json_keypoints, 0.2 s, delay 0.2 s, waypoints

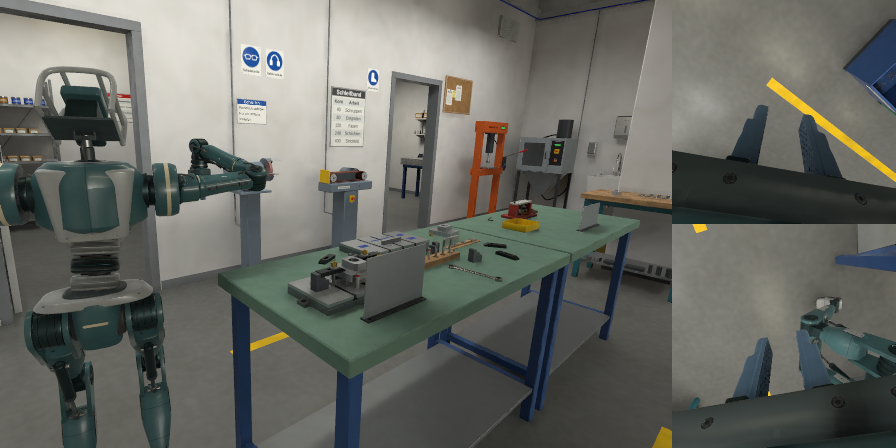R 317 -362 223, 0 0 -100, -97 -24 0, 26. L 322 358 226, 0 1 -100, -64 77 0, 33. Base. Camera -1379 -133 502, 87 -45 -23, -45 -89 3
{"right": {"points": [317.8, -362.4, 343.4, 339.9, -356.5, 223.3, 295.1, -367.6, 223.4]}, "left": {"points": [321.0, 357.6, 345.5, 304.5, 378.5, 225.6, 338.5, 338.0, 225.5]}, "base": [0.0, 0.0, 0.000]}

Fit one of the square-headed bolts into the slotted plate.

{"right": {"points": [319.1, -362.5, 343.3, 340.5, -356.8, 223.1, 295.6, -367.7, 223.5]}, "left": {"points": [321.6, 357.4, 345.1, 305.1, 378.3, 225.2, 339.0, 337.7, 225.1]}, "base": [119.0, -21.5, -0.340]}
